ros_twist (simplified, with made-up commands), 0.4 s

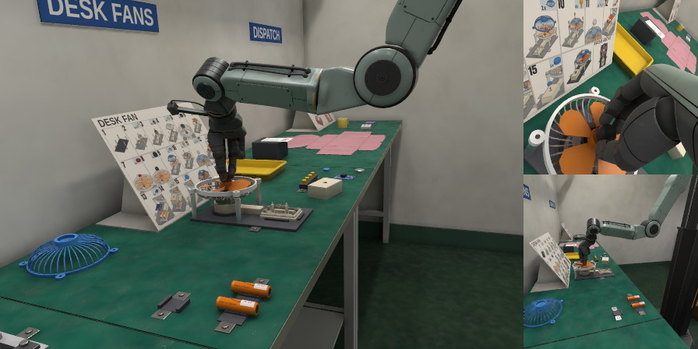R 651 -121 909, 1 1 -100, 25 -97 -1, 19, tips 19 36 148, 31 75 150, 8 74 150, -13 51 68. Base. Camera 180 750 1156, 38 -89 -25, -92 -38 -6

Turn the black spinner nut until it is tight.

twist: {linear: {x: -0.002, y: 0.000, z: -0.001}, angular: {x: -0.01, y: -0.01, z: -1.41}}
gripper: {position: 0.004}
thumb: {thumb_x: 0.000, thumb_y: 0.000, thumb_z: 0.000}
index: {index_x: 0.000, index_y: 0.000, index_z: 0.000}
middle: {middle_x: 0.000, middle_y: 0.000, middle_z: 0.000}
ring: {ring_x: 0.000, ring_y: 0.000, ring_z: 0.000}
cmd_vel: {linear: {x: 0.000, y: 0.000}, angular: {z: 0.000}}
